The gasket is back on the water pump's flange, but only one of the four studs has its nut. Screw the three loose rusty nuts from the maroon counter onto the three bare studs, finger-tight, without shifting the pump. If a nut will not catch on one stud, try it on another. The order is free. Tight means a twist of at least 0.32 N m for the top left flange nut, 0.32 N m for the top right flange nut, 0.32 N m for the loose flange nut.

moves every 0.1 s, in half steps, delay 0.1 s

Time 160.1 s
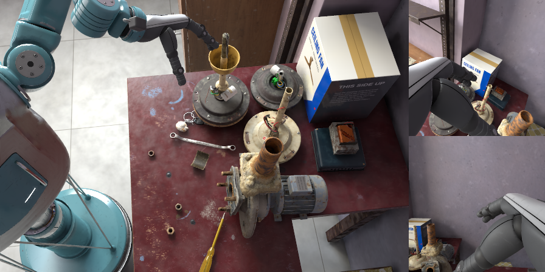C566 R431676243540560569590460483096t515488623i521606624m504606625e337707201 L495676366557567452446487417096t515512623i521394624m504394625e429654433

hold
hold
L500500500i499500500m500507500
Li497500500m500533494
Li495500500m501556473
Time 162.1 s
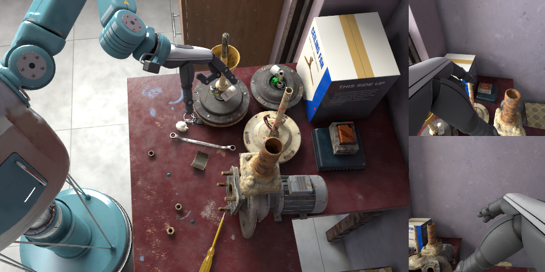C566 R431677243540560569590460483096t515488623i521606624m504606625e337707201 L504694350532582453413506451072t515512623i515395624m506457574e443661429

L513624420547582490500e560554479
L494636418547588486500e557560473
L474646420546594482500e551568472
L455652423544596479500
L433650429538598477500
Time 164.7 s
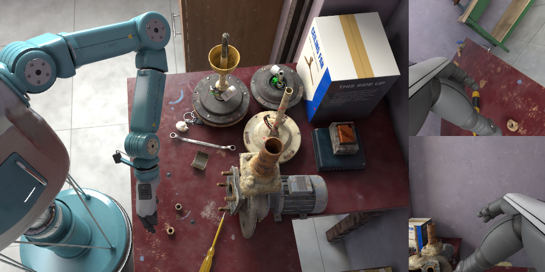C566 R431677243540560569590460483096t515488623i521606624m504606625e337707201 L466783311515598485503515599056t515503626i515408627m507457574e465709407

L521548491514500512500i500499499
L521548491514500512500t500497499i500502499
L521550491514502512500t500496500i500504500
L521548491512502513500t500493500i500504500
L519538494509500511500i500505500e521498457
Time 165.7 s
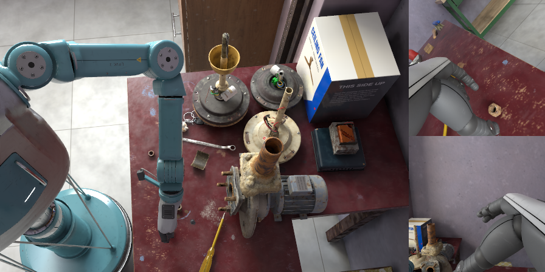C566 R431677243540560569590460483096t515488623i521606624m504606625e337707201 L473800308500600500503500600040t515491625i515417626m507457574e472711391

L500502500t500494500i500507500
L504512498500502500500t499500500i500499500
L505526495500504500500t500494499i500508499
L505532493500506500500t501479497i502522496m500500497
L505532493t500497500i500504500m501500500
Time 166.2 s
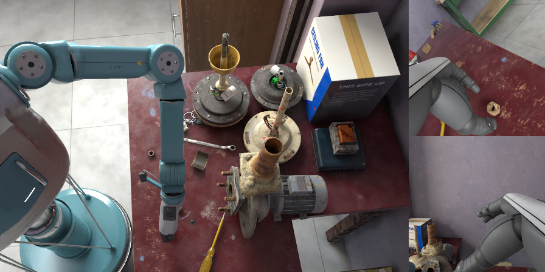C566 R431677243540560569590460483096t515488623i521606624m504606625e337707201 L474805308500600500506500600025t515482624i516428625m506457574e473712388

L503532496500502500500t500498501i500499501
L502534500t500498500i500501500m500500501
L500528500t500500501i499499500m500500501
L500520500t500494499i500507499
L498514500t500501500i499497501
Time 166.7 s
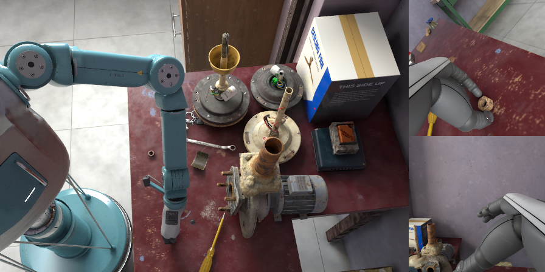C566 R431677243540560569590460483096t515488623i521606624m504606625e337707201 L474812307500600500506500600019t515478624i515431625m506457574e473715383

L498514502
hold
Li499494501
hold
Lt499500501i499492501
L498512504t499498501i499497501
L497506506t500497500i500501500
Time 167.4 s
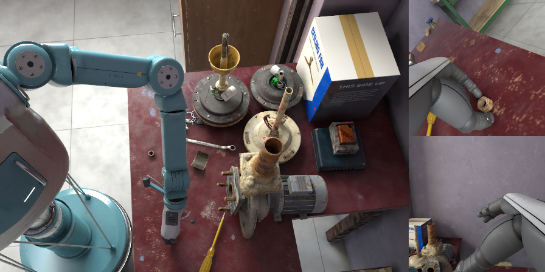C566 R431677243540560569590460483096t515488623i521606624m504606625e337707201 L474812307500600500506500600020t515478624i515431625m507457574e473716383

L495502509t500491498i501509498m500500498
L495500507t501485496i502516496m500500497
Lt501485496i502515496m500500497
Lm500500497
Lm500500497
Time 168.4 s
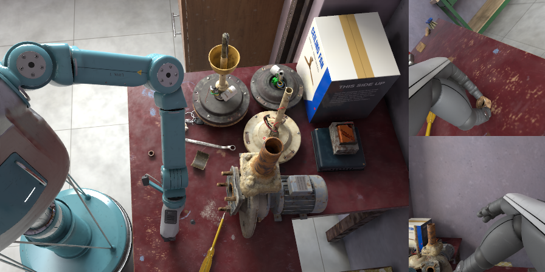C566 R431677243540560569590460483096t515488623i521606624m504606625e337707201 L474812308500600500506500600008t515470623i516439624m507457567e472715385

L500464504503504496500
L501448506505506489500
L501444510510510483500m500499498
L504446514515514476500
L504452514517516472500
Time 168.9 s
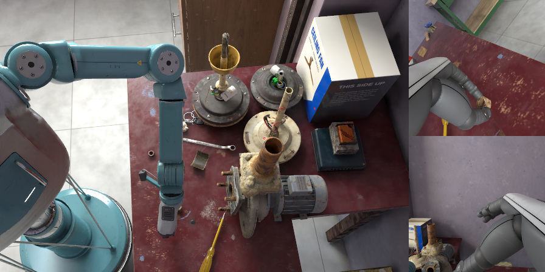C566 R431677243540560569590460483096t515488623i521606624m504606625e337707201 L474800310510599506512493599008t515470623i516439624m507456564e473710391

L506458513517518470500
L508462513517518472500
L508464513517516472500
L510466513515516472500
L512470513515516472500
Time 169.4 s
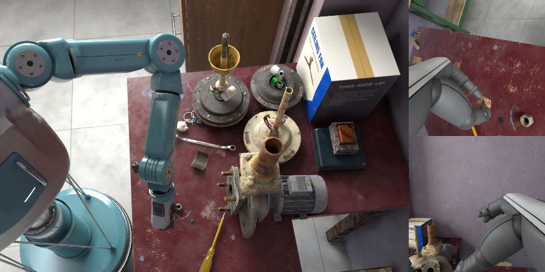C566 R431677243540560569590460483096t515488623i521606624m504606625e337707201 L477789314538591517523474594008t515470623i516439624m507456563e474706392

L512474513517516472500
L511474511517516472500
L513478509517516472500
L515480510517516470500
L517482510517516470500e506496485
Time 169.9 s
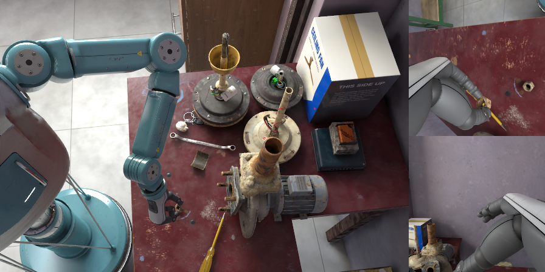C566 R431677243540560569590460483096t515488623i521606624m504606625e337707201 L482781317563575521527454584008t515470623i516439624m507456563e475706390

L517486508517516472500
L519488508517516472500
L521490510517516472500
L521494510517516472500
L523496507515518472500
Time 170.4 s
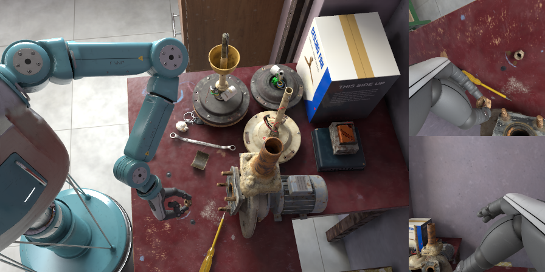C566 R431677243540560569590460483096t515488623i521606624m504606625e337707201 L488777320583552520524435572008t515470623i516439624m507456563e476706387

L525498507517518472500
L527500507517516470500
L527502505517516470500
L527504505515516472500
L523504503512512478500
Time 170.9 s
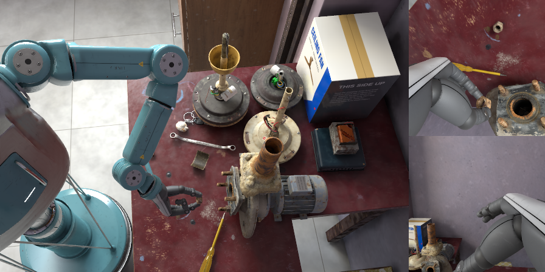C566 R431677243540560569590460483096t515488623i521606624m504606625e337707201 L495776321596525511514419558008t515470623i516439624m507456563e475708385

L517504504508508485500
L510502503505506491500
hold
L500500500
hold
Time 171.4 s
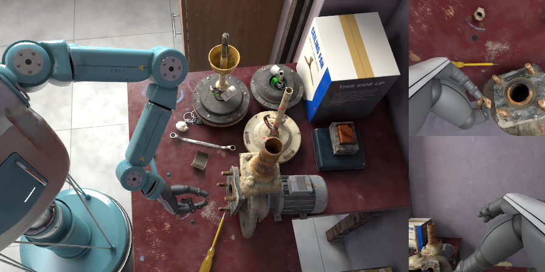C566 R431677243540560569590460483096t515488623i521606624m504606625e337707201 L499776321599515507509415552008t515470623i516439624m507456563e475709385

L500500500492498499500
L502500500455492497500
L502500500415486494500e479514547
L502502502396484492500
L504502502397486494500
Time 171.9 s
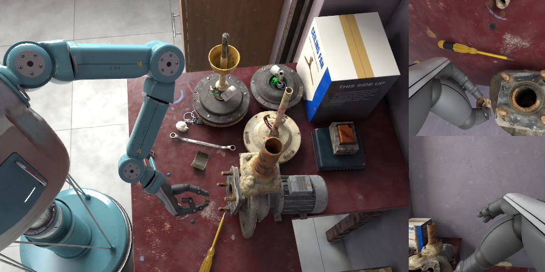C566 R431677243540560569590460483096t515488623i521606624m504606625e337707201 L499776321599515508500452588008t515470623i516439624m507456563e471712392

L508502501423492495500
L514502502451494496500
L516502500466496498500
L516502500471496497500
L510502501482498498500
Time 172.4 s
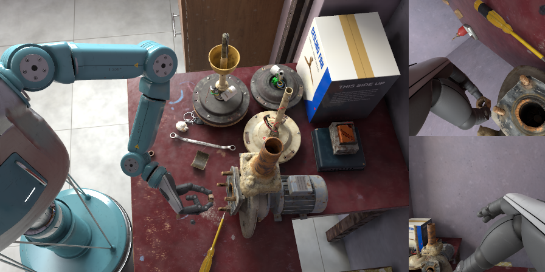C566 R431677243540560569590460483096t515488623i521606624m504606625e337707201 L503776322599515507493499600008t515470623i516439624m507456563e467718394

hold
hold
L514502502
L527504503500502500500
L529504503
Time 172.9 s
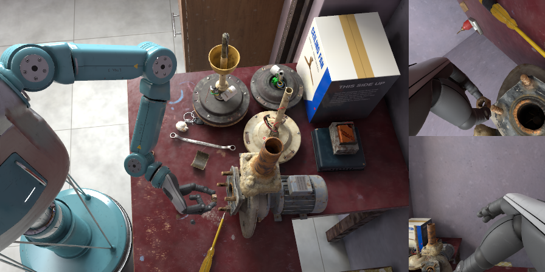C566 R431677243540560569590460483096t515488623i521606624m504606625e337707201 L506777322599515506493502600008t515470623i516439624m507456563e467718394

L524502501
L518502500e507494493
L512502499508502501500
L508502499545506503500
L504502502583510504500i502514496m500499500
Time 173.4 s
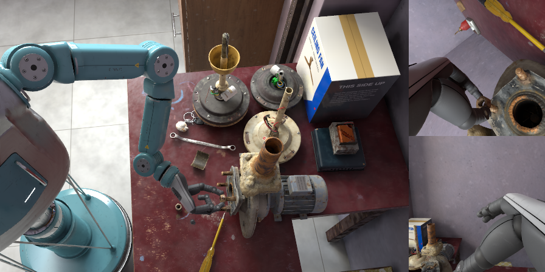C566 R431677243540560569590460483096t515488623i521606624m504606625e337707201 L510777322599515506496489599008t515469623i516438624m507456563e469715394

L504500502601514506500
L504500502606516508500e531456470
L504500503606516508500
L504500503607516505500
L504500503607516505500e528480412
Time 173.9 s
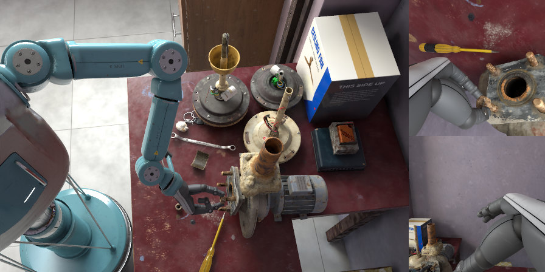C566 R431677243540560569590460483096t515488623i521606624m504606625e337707201 L510778322599514506510413549008t515469623i515438625m507455563e477705384

L504500503608514507500
L504500503607514505500
L504498503607514505500
L504498503607514505500
L502498502599514506500
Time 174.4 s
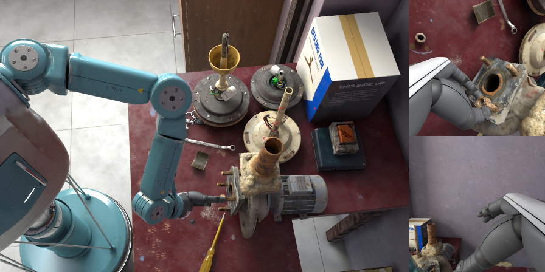C566 R431677243540560569590460483096t515488623i521606624m504606625e337707201 L510778322599515505515412455008t515469623i515438625m507455563e479705357

L498496500565508502500
L492496501
L492496501t501490498i503515495
hold
hold
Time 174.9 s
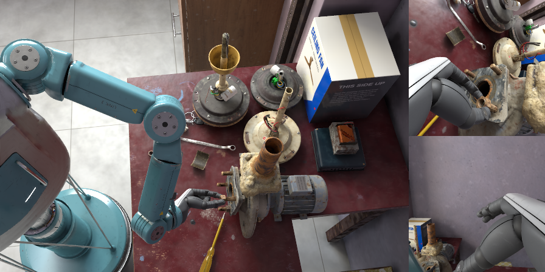C566 R431677243540560569590460483096t515488623i521606624m504606625e337707201 L509778322599514506514428432008t514469624i516438625m507455563e477707349

hold
L498498500t501492498i501512496
L500498500t500497499i500504499
L502498500t500501500i500499500
L502498500494500501500i501499500
L502500500464494498500t501502500i501498500e512484531
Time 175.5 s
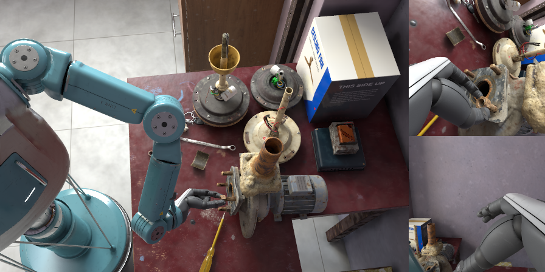C566 R431677243540560569590460483096t515488623i521606624m504606625e337707201 L510778322599514506514428432010t513470624i515436625m507455563e477707349

L500500502431490496500t500503500i500498500
L500500502415488496500t501506500i500494500m500501502
L500500500413488496500t501512501i500488500m500501505
L500502498413488496500t501516501i499485500m500500506
L500500500413488494500t501519500i499483500m499500506
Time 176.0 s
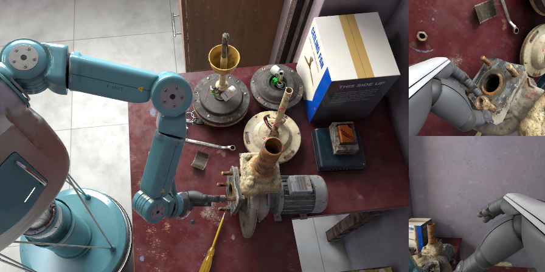C566 R431677243540560569590460483096t515488623i521606624m504606625e337707201 L510777322599515506515401492022t514478624i516427625m507456566e480704370

L500500502411486495500t500519500i499482500m499500506
L498500502411488496500
L498502500413488494500m500501503
L500504498419488496500m500501502e479518547
L500514486449494496500
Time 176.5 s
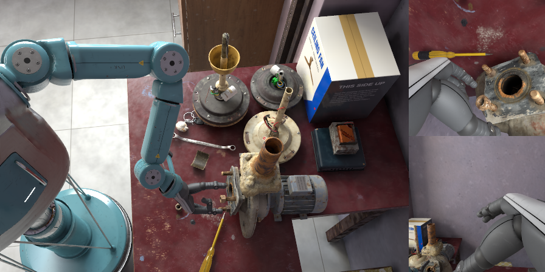C566 R431677243540560569590460483096t515488623i521606624m504606625e337707201 L510777322599515507506427568054t514500624i515406626m506456573e475707389

L503522473482500498500
L501520478t501500500
L501510490500500500500
L499506494
L499504492
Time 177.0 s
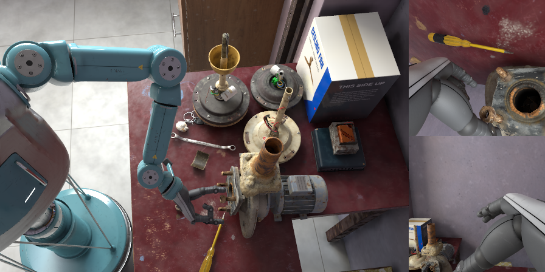C566 R431677243540560569590460483096t515488623i521606624m504606625e337707201 L510781318599515506505438578054t515500624i515406625m506457574e474711386

L500500482
L503498471
L502504470
L499512476
L496518482
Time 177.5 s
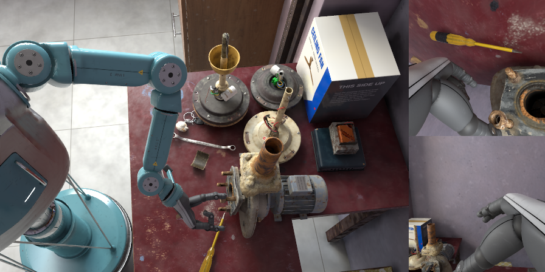C566 R431677243540560569590460483096t515488623i521606624m504606625e337707201 L511782312599514506504438578058t515504624i515406625m506457574e475713381

L494524487t501495501
L496526497t503493501
L495526507t506493501
L496520519t508495501
L497514527t509499501
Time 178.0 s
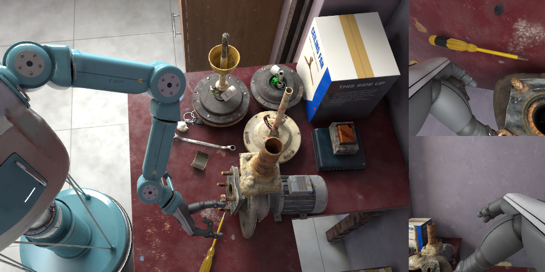C566 R431677243540560569590460483096t515488623i521606624m504606625e337707201 L510787310599515506505437578050t509496624i515406625m506457574e474716378

L502502530t510503501
L503492528t507507500
L505484524t504510499
L506478515t499513499
L506474501t496512499
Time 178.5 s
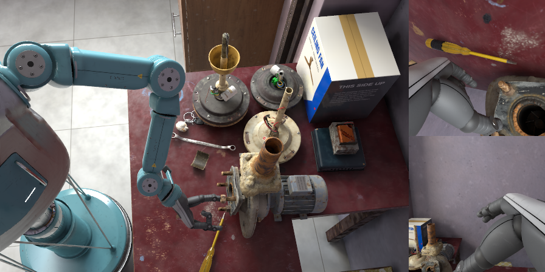C566 R431677243540560569590460483096t515488623i521606624m504606625e337707201 L509786316599515506505438578049t523495625i515406625m506457574e473714384

L505478491t494509499
L504486483t493504499
L504494479t494501499
L501502476t494498500
L499510476t495495500
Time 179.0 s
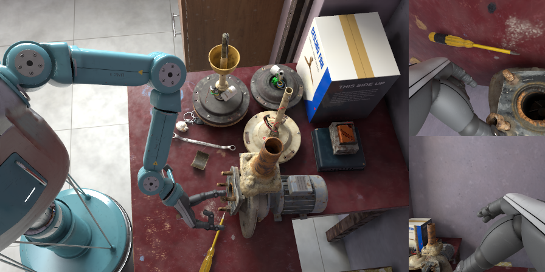C566 R431677243540560569590460483096t515488623i521606624m504606625e337707201 L511782313599515506504438578061t516507623i515406625m506457574e474713382

L498518486t498495501
L495524493t501493501e500510482
L494526503t503493501
L495522513t507493501
L497516523t509495501
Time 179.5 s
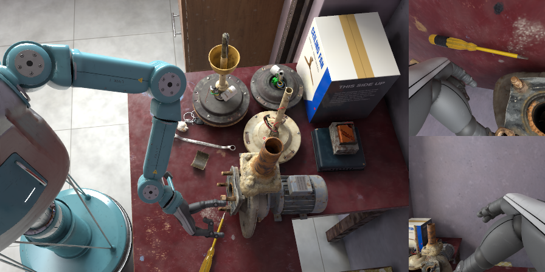C566 R431677243540560569590460483096t515488623i521606624m504606625e337708201 L510786310599514506505438578054t507500623i515406625m506457574e474715378

L500510530t511499501
L502502532t512504501
L504490530t510510501
L507480521t506513500
L507474509t500514499
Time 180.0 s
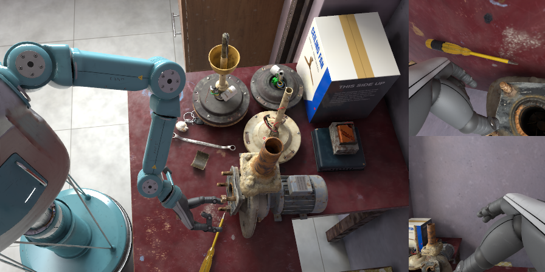C566 R431677243540560569590460483096t515488623i521606624m504606625e337708201 L510787315599515506505438578046t522493625i515406625m506457574e474714383

L507476495t496511498
L504482485t494508499
L502492482t493503499
L502498480t494500500
L499506478t494496500
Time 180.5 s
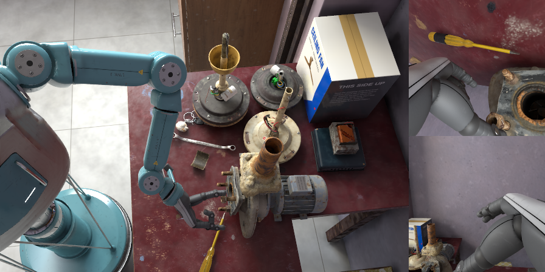C566 R431677243540560569590460483096t515488623i521606624m504606625e337708201 L511782313599515506504438578062t519508623i515406625m506457574e475713382

L498514480t494494501
L496514486t496492501
Lt500492501
Lt503492501
Lt504493501
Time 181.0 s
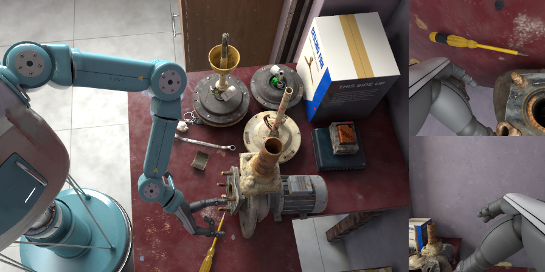C566 R431677243540560569590460483096t515488623i521606624m504606625e337708201 L511784310599514506504438578057t510503623i515406625m506457574e474714379

Lt505494501
Lt506495501
L500506502t506496501
L498516502t506497501
L499522506t506498501
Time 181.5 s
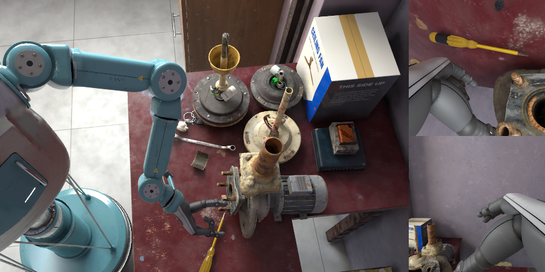C566 R431677243540560569590460483096t515488623i521606624m504606625e337708201 L511784310599514506505438578052t512498624i515406625m506457574e474715379

L498524514t507500501
L499518522t507502500
L499508528t507506500
L501496528t505508499
L503486526t502511499
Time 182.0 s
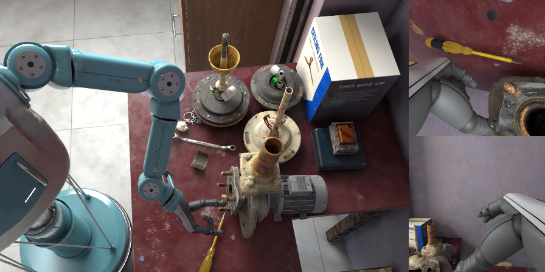C566 R431677243540560569590460483096t515488623i521606624m504606625e337708201 L510788313599515506505438578045t520491625i515406625m506457574e473716381

L506480517t498512499e506480515
L506476503t495511499
L505478493t493507499
L502484486t493503499
L502492482t495500499
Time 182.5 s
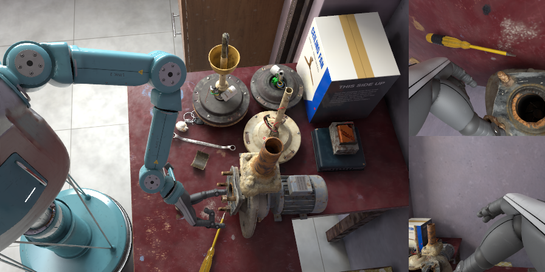C566 R431677243540560569590460483096t515488623i521606624m504606625e337708201 L511783315599515506505438578059t518506624i515406625m506457574e475712383

L501502476t496497500
L499510478t498496500
L498518484t499495501
L495524493t501494501
L494526503t503494501
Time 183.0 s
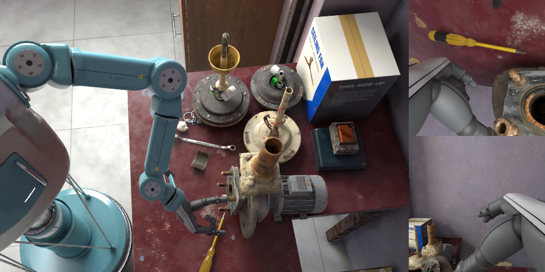C566 R431677243540560569590460483096t515488623i521606624m504606625e337708201 L512784310599514506504438578059t510505623i515406625m506457574e474714379

L495524513t506494501
L497518523t509495501
L500512530t512499501
L502502532t513504501
L506490530t512510500
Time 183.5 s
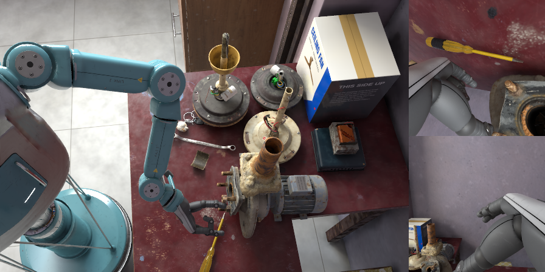C566 R431677243540560569590460483096t515488623i521606624m504606625e337708201 L510788312599515505505437578042t512489624i515406625m506457574e474715381

L509478521t506514500
L507474509t500515499
L505476495t496512499
L504484485t494507499
L502492480t493503499
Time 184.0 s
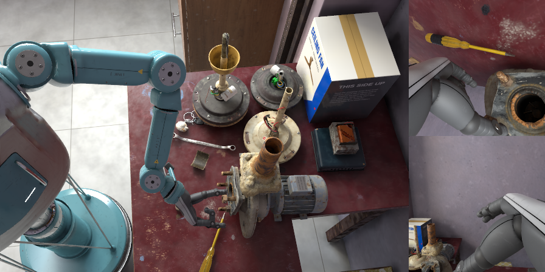C566 R431677243540560569590460483096t515488623i521606624m504606625e337707201 L512783315599515506505438578059t522505624i515406625m506457574e474712384

L501500478t494497500
L499508478t494494501
L498518480t495492501
L495526489t498491501e500510480
L494528501t502490501
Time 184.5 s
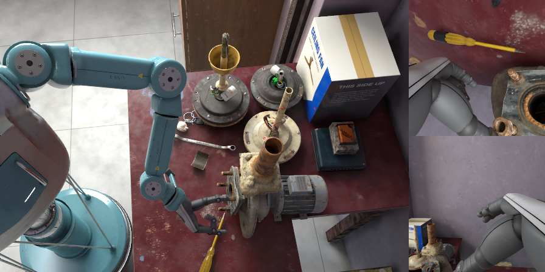C566 R431677243540560569590460483096t515488623i521606624m504606625e337708201 L512784310599514506504438578060t510506623i515406625m506457574e474714379

L495524513t505491501
L497520523t507494501
L500510530t509499501
L502500532t510504501
L504490530t509510501
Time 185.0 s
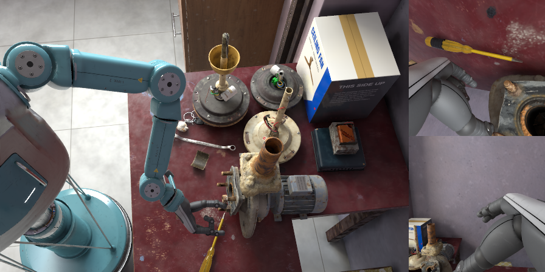C566 R431677243540560569590460483096t515488623i521606624m504606625e337708201 L511788312599515505505438578041t512487624i515406625m506457574e474715381

L507482523t506515500
L509474509t501518499
L507474495t496515498
L504482485t494510498
L504492479t492505499
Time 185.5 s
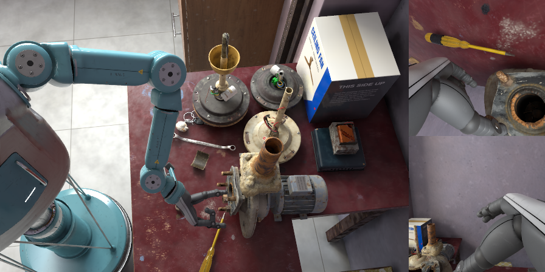C566 R431677243540560569590460483096t515488623i521606624m504606625e337708201 L512783315599515506504438578059t523505624i515406625m506457574e474712383

L501502478t493500499
L500510480t494498500
L498518482t496494501
L495524489t498493501
L494526501t502492501
